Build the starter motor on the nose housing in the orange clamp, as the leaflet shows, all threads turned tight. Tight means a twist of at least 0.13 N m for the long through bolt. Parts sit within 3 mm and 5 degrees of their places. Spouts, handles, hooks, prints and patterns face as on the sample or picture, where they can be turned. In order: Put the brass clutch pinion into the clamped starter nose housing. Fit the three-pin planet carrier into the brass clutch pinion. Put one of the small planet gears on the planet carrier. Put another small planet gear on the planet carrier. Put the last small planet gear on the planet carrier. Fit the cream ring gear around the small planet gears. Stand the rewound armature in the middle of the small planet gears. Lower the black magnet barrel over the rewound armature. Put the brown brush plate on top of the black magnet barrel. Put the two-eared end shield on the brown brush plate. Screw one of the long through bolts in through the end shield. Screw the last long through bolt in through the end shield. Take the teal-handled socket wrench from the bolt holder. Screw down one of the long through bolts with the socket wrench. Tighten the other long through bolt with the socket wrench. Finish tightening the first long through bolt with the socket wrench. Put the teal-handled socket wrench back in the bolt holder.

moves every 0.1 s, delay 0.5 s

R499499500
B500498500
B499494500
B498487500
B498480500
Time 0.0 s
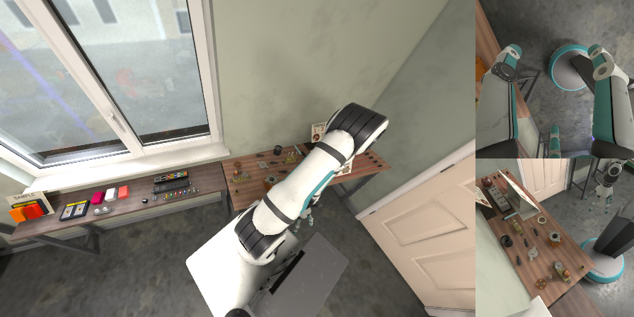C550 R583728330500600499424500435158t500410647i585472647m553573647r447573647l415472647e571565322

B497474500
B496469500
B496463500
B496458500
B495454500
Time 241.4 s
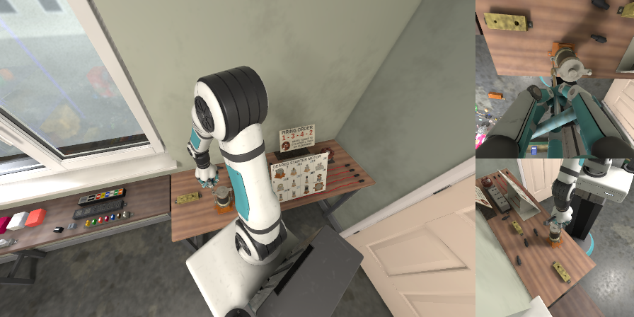C550 R468681353507599490573488433002t500491646i512496648m506508648r497506648l494498648e501539306

R501499500497449506500t505523484
R502499500497450506500t505523484
R502499500497450507500t505523484
R502499500498450507500t505523484r518471473l532509474
R501499499498450506500t505523484l530509476
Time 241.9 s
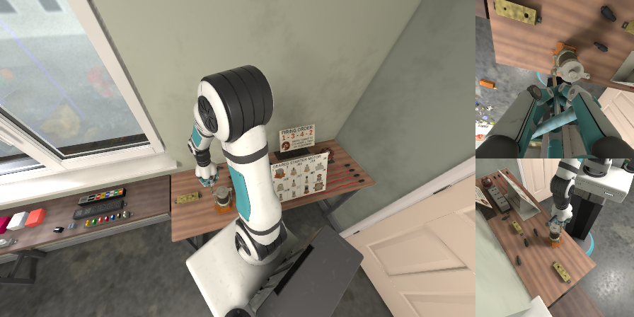C550 R467678353506599490597492478001t500491646i512496648m506508647r497506648l494499648e502538305

R501499499498450506500t505523484
R501499500498450506500t505523484
R502499500498450506500t505523484r519471473
R502499500498450506500t505523484l530508476
R502499500499449507500t505523484
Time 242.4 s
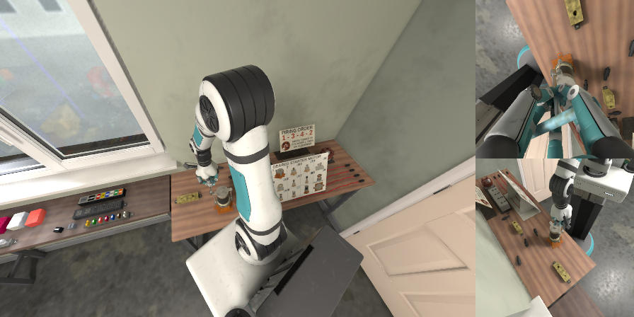C550 R467678353504599490576503565002t500491646i512496648m506508647r497506648l494499648e502538305

R501499500499449507500t505523484
R501499500499450506500t505523484
R501499500499450506500t505523484r519471472
R501499500500450506500t505523484l532509474
R501499500500450507500t505523483i473508481r518472474
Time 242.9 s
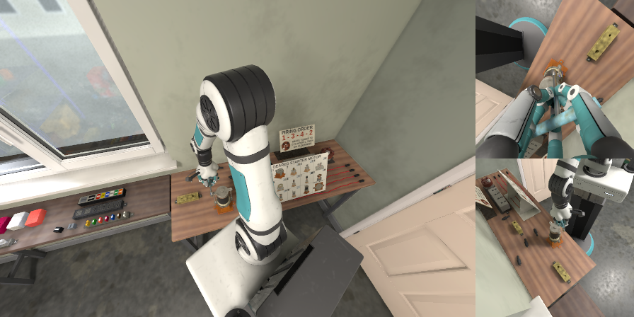C550 R468678353502599489493511599001t500491646i512496648m506508647r497506648l494499648e503538305

R501499500500450507500t505523484i474508482r517472474l530509476
R501499500500450506500t505523484
R501499500500449506500t505523484
R501499500500449507500t505523484m476475472l531508476
R502499500500450507500t505523484
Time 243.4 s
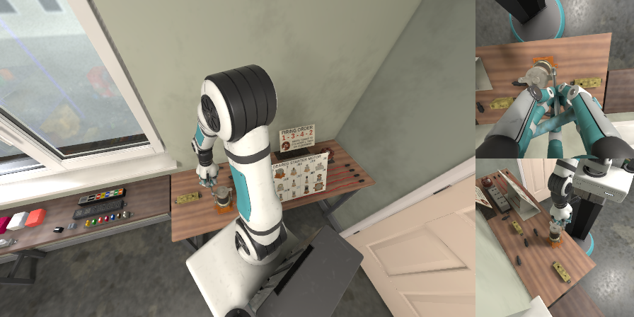C550 R467678353500599489416506554002t500491646i512496648m506508648r497507648l494499648e503538305

R502499500501450507500t505523484
R501499500501450507500t505523484
R501499499501450506500t505523484l531509475
R501499499502450506500t505523484
R501499500502450507500t505523484
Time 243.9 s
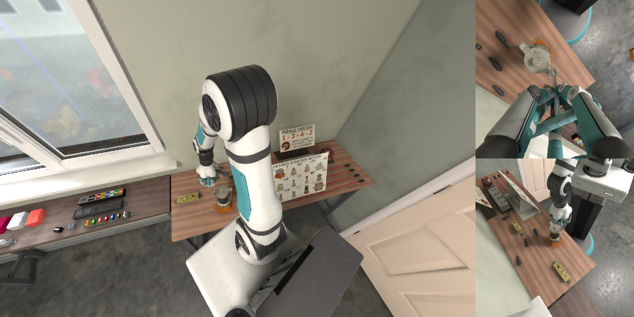C550 R467678353499599488407495465002t500491646i512496648m506508647r497507648l494499648e503538305

R502499500501464505500t505523484l531508475
Rt505523484
R501499500500497501500t505523484
Rt505523484l532507475
Rt505523484
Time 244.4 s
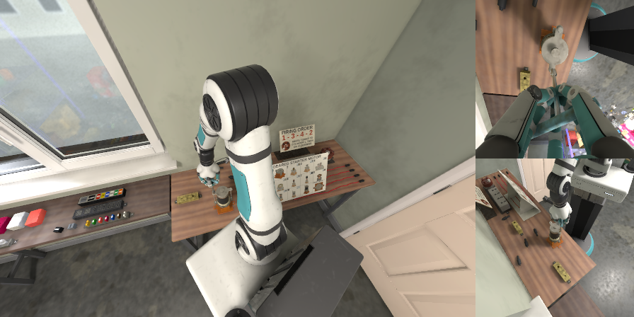C550 R467678353497599489473488405002t500491646i512496648m506508648r497506648l494499648e504538305

Rt505523483
R502500499t505523483r518472474
R502501499499499500500t505523484m476475472r517472475
R502504499t505523484
R501506500499501500500t505523484
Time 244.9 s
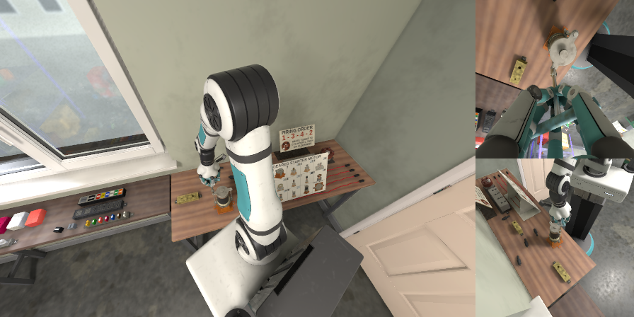C550 R467678353496599488486488402002t500491647i511496648m506508648r497507648l493499649e504538305

R501505500500517500500t505523484
R502502500500539500500t505523484i473507481m476475471r518472474l532509474
R503500500500552500500t505523484i474507482m477475472r517472474l531508475
R503499499500556500500t505523484
R502499499500555500500t505523484
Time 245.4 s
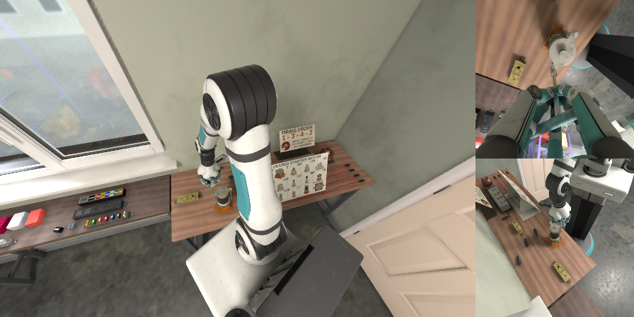C550 R467680353497599487486487402002t500491647i511496648m506508648r497507648l493499649e503539307

R502499499500553500500t505523484
R502499499500550500500t505523484
R502499499500547500500t505523483i474508481l532509474
R502499499500544500500t505523483i473508480m476475471r518472474
R502499499500541501500t505523483m475475471
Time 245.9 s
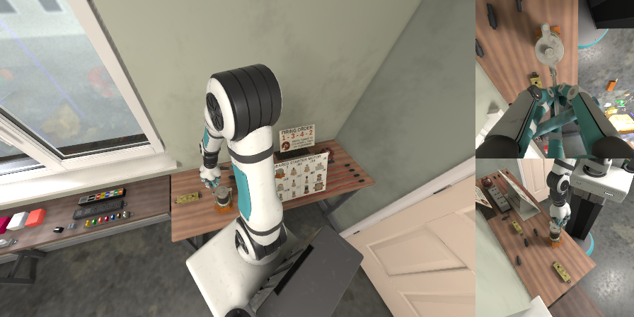C550 R468681354488599495416487448002t500491647i511496648m506508647r498507648l494499648e505537304

R501499499500539501500t505523484i474508482m477474472r517472475l530509476
R501499499499538500500t505523484
R501499499499538500500t505523484l530508476
R501499499500537500500t505523484
R501499499500537500500t505523484
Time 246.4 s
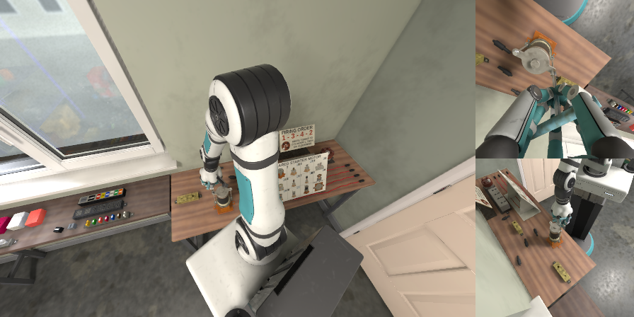C550 R468681354488599506405487529002t500491646i511496648m506508647r498507648l494499648e507536300

R501499499500536500500t505523484i475508483l530508476
R501499499500534501500t505523484
R501499499500533501500t505523484i476508483r516471474
R501499499500533500500t505523484i477509484
R501500499499533500500t505523484l530508476
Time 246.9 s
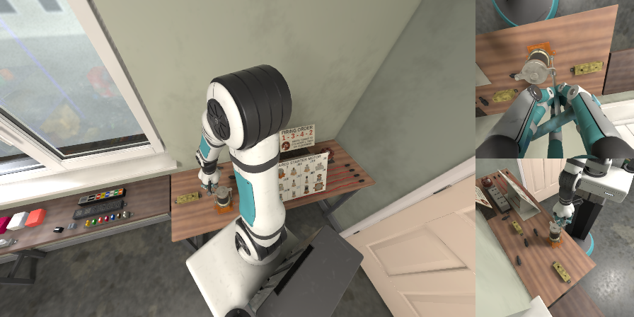C550 R468681354494599511445487582002t500491646i511496648m506508648r498507648l494499648e506536298

R501500499499533500500t505523484m476474471
R501499498500533500500t505522484
R500499498500533500500t505522484l530507476
R500500499499533500500t506522484
R500500499499533500500t506522485i477510484
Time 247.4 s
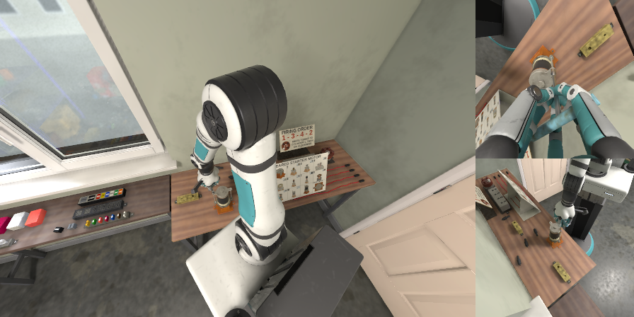C550 R468681353502599513501487599002t500491646i511495648m507508648r498507648l494498648e504536299

R500499499499534500500t505522485m474474470r517472474l531509475
R500499499499534501500t505521485m475474470r516471474l529508476
R500500500499534501500t505521485l530507476
R500500500499534501500t505520486i478511484r516470473l531508475
R500499499499534501500t505520486i478512484m475473470
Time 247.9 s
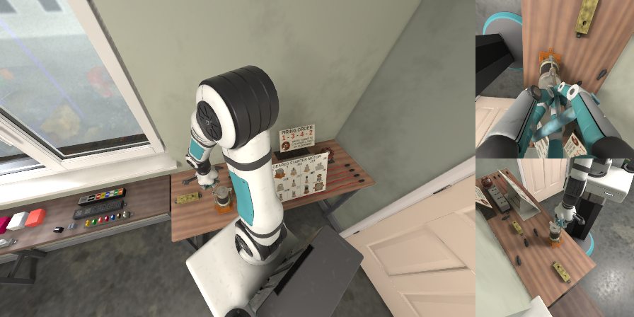C550 R468681353509599510556486582002t500492646i511495648m507508648r498507648l494499648e502537300

R500499500499534501500t505520486m474473469r516471474
R500500500498534502500t505520486r515469473
R500500500498534502500t505519486i479513484
R501499500499535502500t505519487i480515485r515468473
R501500501499535502500t505519487
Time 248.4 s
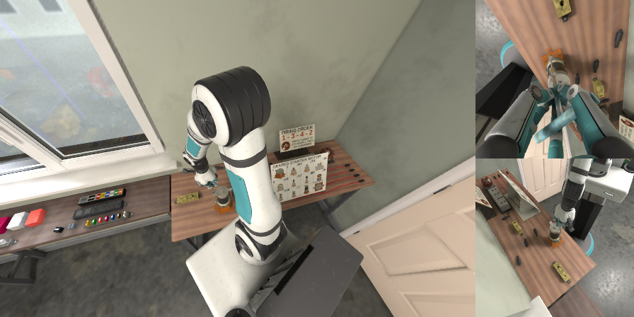C550 R468681353514599505592486536003t500493646i511494648m508509648r499509648l494499648e500538303

R501500501499535502500t505519487i480516484
R501500501500535503500t505518488i479517483
R501500501500535503500t505518487r515467472
R501499501500534503500t505518487
R501499501500519502500i480518483m474471468r515467471
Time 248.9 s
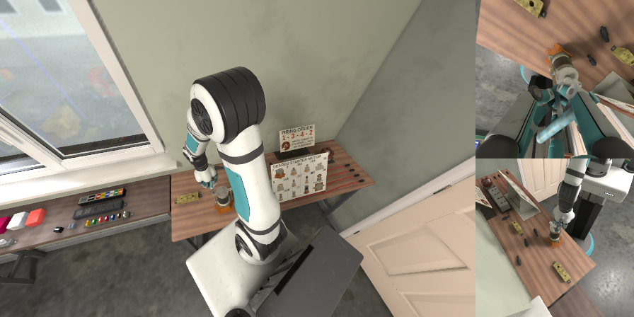C550 R468681353514599496597485478003t500493645i510493648m508509648r500509648l495500647e499539306

R502497500501500502500t500519487r516467471
R502494500501495503500t500518487
R502490500501497503500i481518484r515467472
R502489500501482504500t500519487
R502490500501461506500t500520486i472513476m478473474r515470474
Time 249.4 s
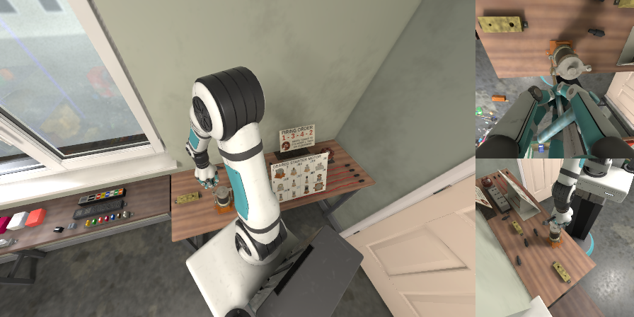C550 R468681353511599489575485436004t500493645i510493648m509509648r500510648l495501647e499540308

R502494499501448506500
R502500499501444504500
R502500500502443502500
R502499499503444501500
R502499499503444500500
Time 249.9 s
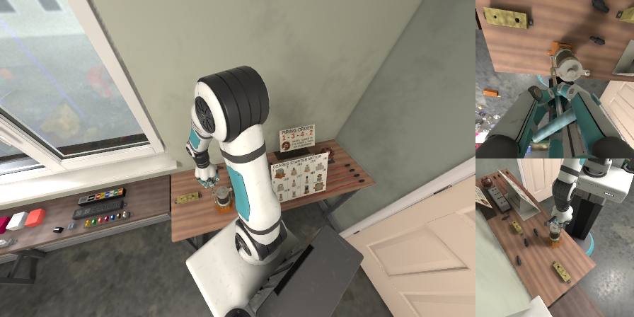C550 R468678353509599494593490464002t500493646i510494647m508509648r499508648l495501648e502538304

R503499499502443499500
R503499499502443497500
R502499499503445496500i474514478l530506476
R502499500503462497500
R502499500501484499500
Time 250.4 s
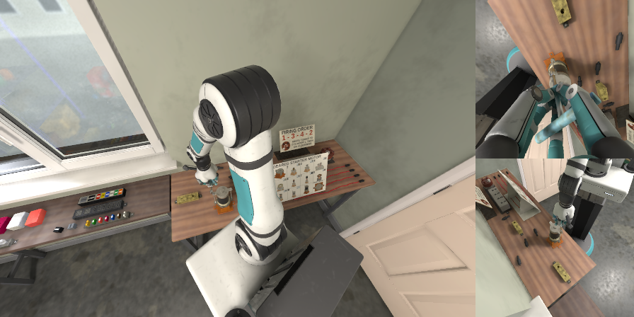C550 R468678353506600505578492562003t500493646i509493647m509509648r500508648l495501647e504537299

R501499500
hold
Ri474515478l530508476
R501499499501502500500
R502499499502504501500
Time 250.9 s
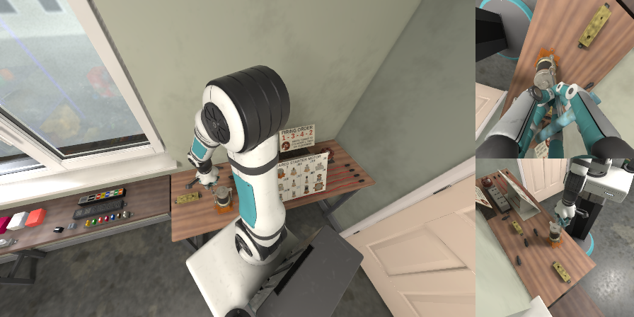C550 R469678353504599513513487598003t500493646i509493647m509508648r500509648l495501647e506536297

R502500499502505501500
R502500499502506501500
R501499499502506501500r516471475l530506476
R502499499502506501500
R502499499502505501500
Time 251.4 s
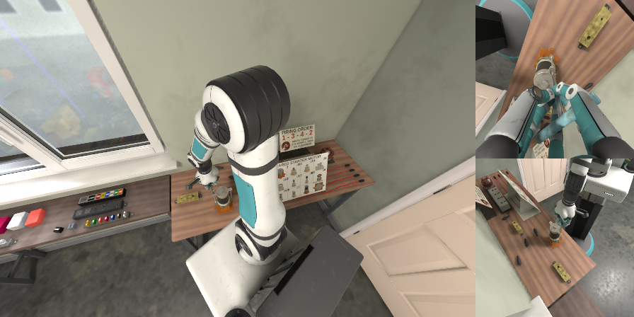C550 R468679353503599514516486598003t500493646i509493647m509508648r500509648l495501647e506536296

R501499499502505501500
R501499499
R501500499501501500500i475516479m477474474l530506476
hold
hold
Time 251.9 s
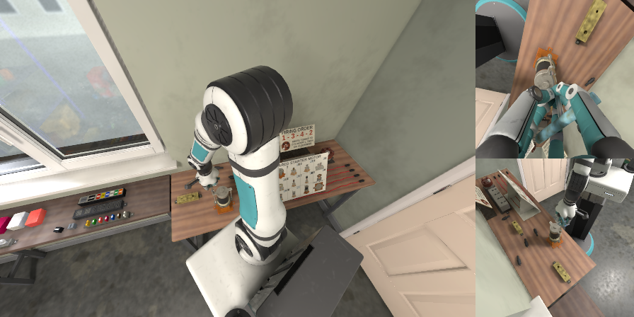C550 R469679353504598517526483595003t500493646i509493647m509509648r500509648l495501647e506535295

R502499500
hold
R502500500
R502502500
R502504500i475516479m477474474r516470474l530504476
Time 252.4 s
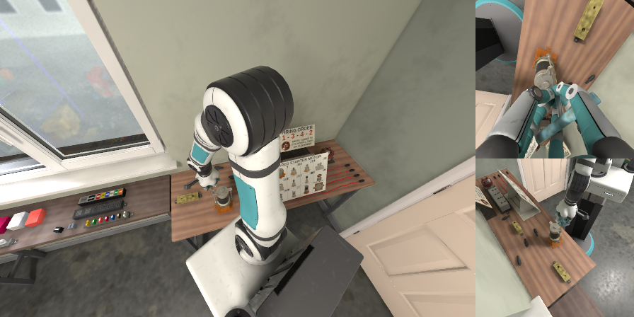C550 R469679352504598518529481594003t500493646i509493647m509509648r500509648l495501647e506535295

R502505500
R501505500
hold
R501499500
Rt500520486i475517479l529506476
hold
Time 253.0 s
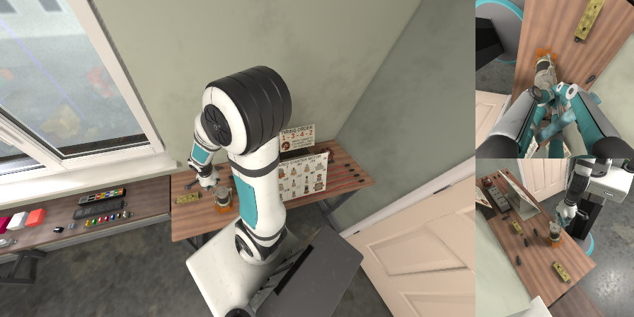C550 R469680352504598518529481594003t500493646i509493647m508509648r500509648l495501647e505536296

hold
hold
hold
R501500499500508500500
R501501499500516500500
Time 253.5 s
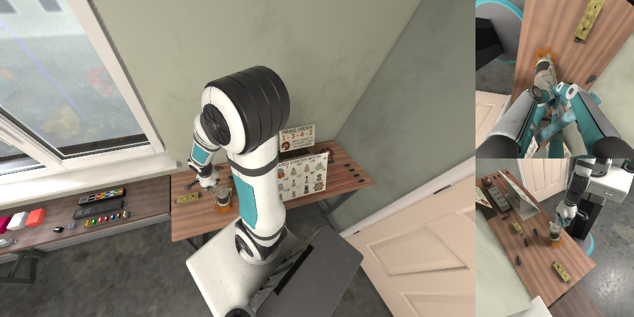C550 R469680352504598518529481594003t500493646i509493647m509509648r500509648l495501647e505536296

R501501500500519500500
R501501500500519500500
R500501500500520500500
R500501500500520500500
R501501500500520500500
R500501500500520500500
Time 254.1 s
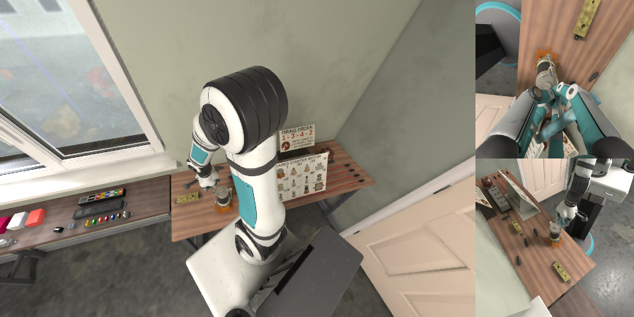C550 R469680352506598518542481589003t500493646i509493647m508509648r500509648l495501647e504536297

R500501500500520500500
R500501500500519500500i476517479m475474473l529507476
R501501500500519500500
R501499501500519500500
R501499500500520500500
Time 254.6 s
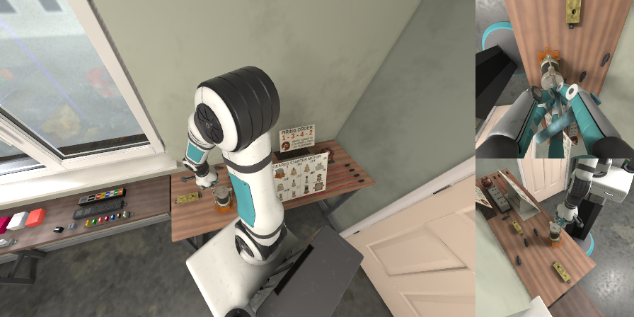C550 R469680352512598515571481568003t500493645i509493647m509509648r500509648l495501647e502537299

R500499500500520500500
R500499501500519500500r516470473l529505476
R502499500500499500500
hold
Ri477519480l529504477
